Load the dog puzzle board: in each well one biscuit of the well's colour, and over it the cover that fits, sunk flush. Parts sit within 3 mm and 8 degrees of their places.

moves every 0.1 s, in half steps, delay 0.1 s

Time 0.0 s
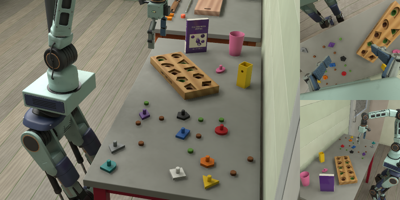C531 R507689690500600500536500593138e422609669

hold
B505500505
B518500517
B534500532
B544500541
B544500541
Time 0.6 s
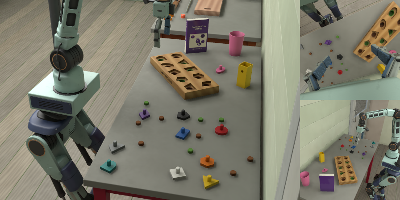C531 R515689694500600500530500595138e429609667

B535499533
B517499516
hold
hold
hold
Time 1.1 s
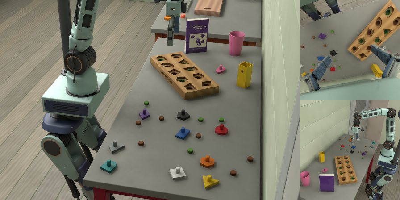C531 R524689699500600500522500597138e444609665

hold
hold
hold
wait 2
Re506502486
hold
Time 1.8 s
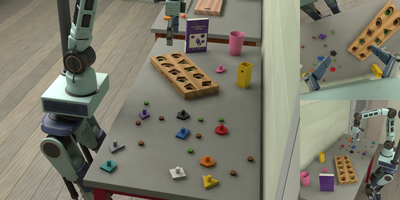C531 R524689699500600500522500597138e443609665

Re511502478
Re513504473
Re513506473
Re515506473
R500502500500500500460e517506470
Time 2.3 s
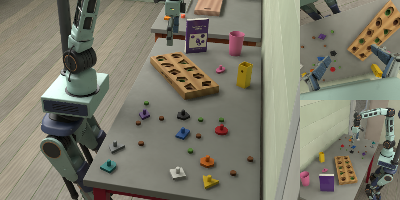C531 R524689698500600500523500597138e446610659

R495510495500498500460e507504479
R487522489501496502460
R476540480501494502460
R465558472501490502460
R457574464499486502460e457490518
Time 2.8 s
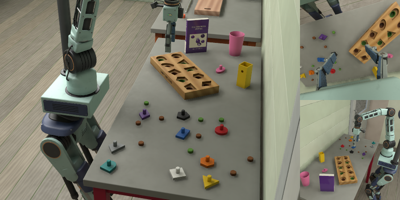C531 R520696695499600500519500598099e445610655

R449586458499482502460e459492517
R446592455501480504460e468494511
R446594453501478504500e489500476
R449590456499480502500e504504453
R448588454499480502500e506506461
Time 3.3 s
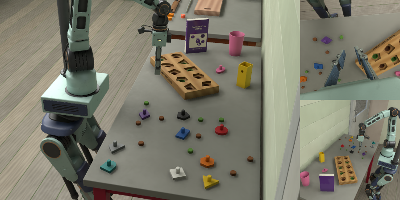C531 R506720684497600500500500600038e436609656

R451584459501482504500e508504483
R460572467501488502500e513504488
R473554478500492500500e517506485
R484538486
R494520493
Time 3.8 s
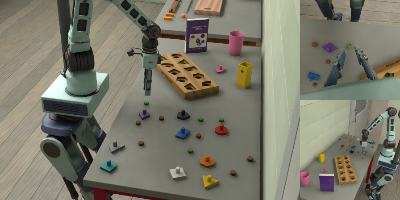C531 R495740675495600500488500599038e439610649

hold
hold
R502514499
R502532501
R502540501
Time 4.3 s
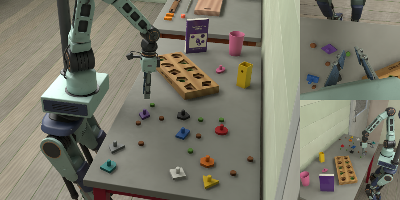C531 R495743674495600499488500599038e442611648

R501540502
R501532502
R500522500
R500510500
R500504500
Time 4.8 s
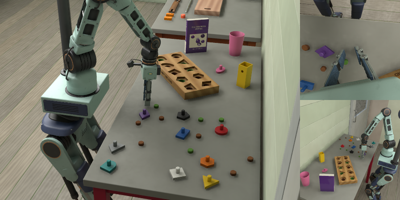C531 R495752675495600499488500599038e452615644

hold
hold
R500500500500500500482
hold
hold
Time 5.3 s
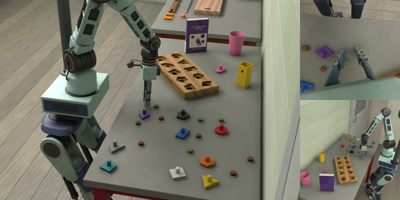C531 R495753675495600499488500599032e453615643

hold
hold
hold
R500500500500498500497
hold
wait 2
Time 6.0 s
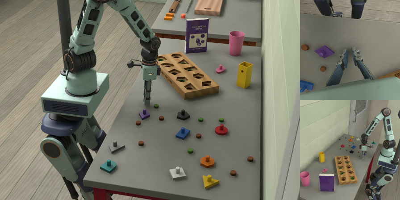C531 R495753675495600499487500599017e453615643

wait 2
R500494500500500500521
R498486501
R498484501
R500486500
R502492499
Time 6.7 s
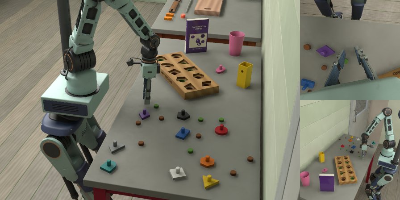C531 R495750675495600499487500599038e450614644

hold
hold
hold
R500488500
R502476499
R512464492
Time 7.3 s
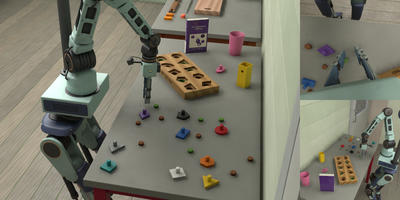C531 R495748675495600499487500599038e448613645

R525458485499502498500e470492504
R539472475501500496500
R548492470502500493500
R537508477
R520514488499500496500
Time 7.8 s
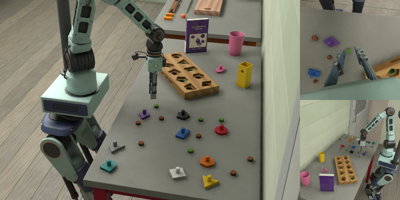C531 R503741670498600500488500599038e444612644

R507510496
hold
R500500500
hold
R500502500
R500514500
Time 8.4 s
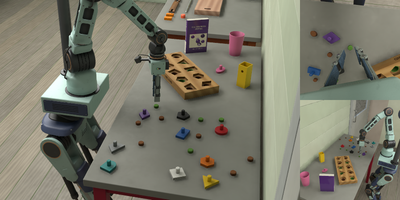C531 R506743668500600500488500599038e446613642

R500526500
R502534501
R501536502
R500528500
R500518500
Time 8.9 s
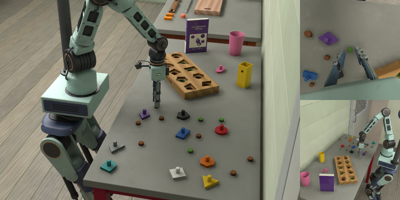C531 R506751669500600500487500599038e453616640

R500510500
R500504500
hold
R500500500502500499482
hold
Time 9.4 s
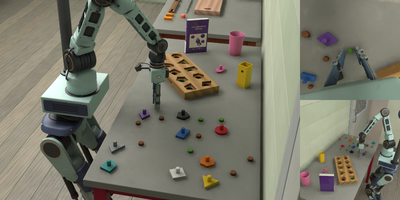C531 R506752668500600500488500599038e455617639

hold
hold
hold
hold
R500486500
R501468502
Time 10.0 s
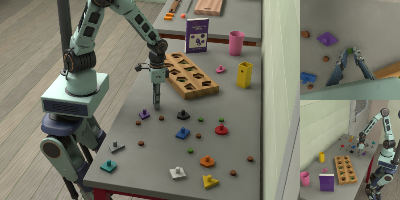C531 R506752668500600501488499599022e455617639

R499444513
R503432532500498500500e455478531
R506446567498496501500e485488529
R508470597500494500500
R510488618501492502500
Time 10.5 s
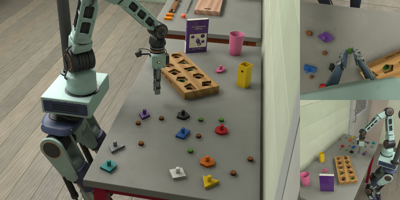C531 R507738679501600500486500599022e446613645

R508498618501492502500
R508502620500492500500
R508502618502490499500e571524530
R508500618502490499500e572530534
R510500618502490499500
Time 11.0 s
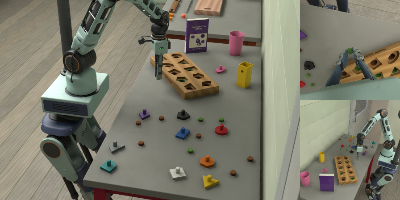C531 R509738711500600499477501597022e463617654

R510500618502490499500
R508500620502490499500
R508500618502490499500e555540566
R508500618502490499500e550544569
R509500616502492499500e540544576
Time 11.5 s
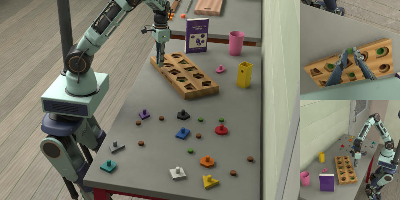C531 R512738744499600499469501595022e481627670

R507500614502492499500e532546580
R508502604501494498500e525546574
R507506592501496498500
R505512563
R501516535502498499500
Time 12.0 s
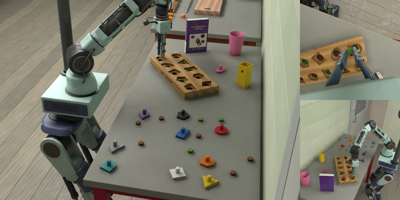C531 R514739772500600499463501593022e489640691

R501512512
hold
hold
hold
R502508499502500499500
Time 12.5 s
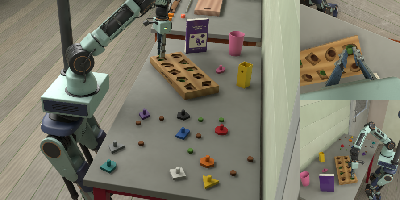C531 R514741775500600500463500593022e490643695

R502516499
R502522499
R501522502
R500518500
R500512500
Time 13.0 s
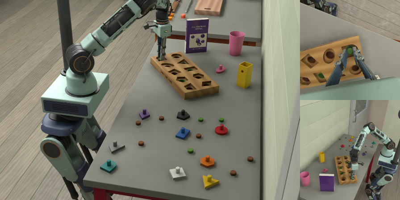C531 R514746775500600500463500593022e491645696

R500508500
R500506500
hold
R500500500
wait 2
R500500500500500500505
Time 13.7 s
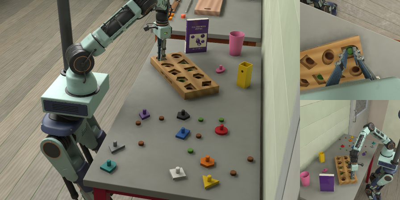C531 R514747775500600500463500593022e491645696

hold
hold
hold
hold
hold
R499484498
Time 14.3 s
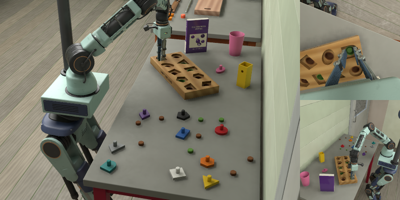C531 R514747775500600500463500593027e491645696

R499470488
R500466456
R500470423500500500511e488458433
R500482401e483454417
R497494385e476452413
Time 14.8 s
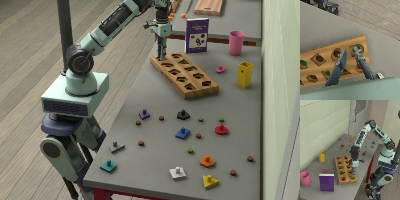C531 R514741766500600501463500593028e489639688

R496500381e470456415
R498502380e465460418
R499502376498500501500e459464420
R498500378e455468425
R496500381
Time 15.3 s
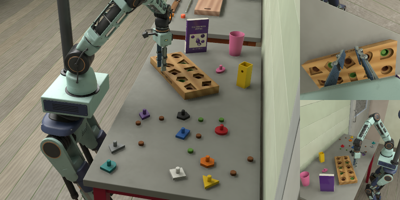C531 R514740733501600501463499593038e480626664

R498500380
R498502378
R498502378e445482445
R498500378e448486446
R498500378e447488452
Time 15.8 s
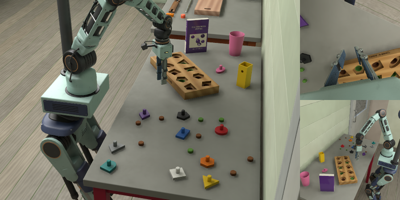C531 R513740700501600501462499593038e464619647

R498500380e447492459
R498500380e450496460
R498500380
R500502378
R499504390
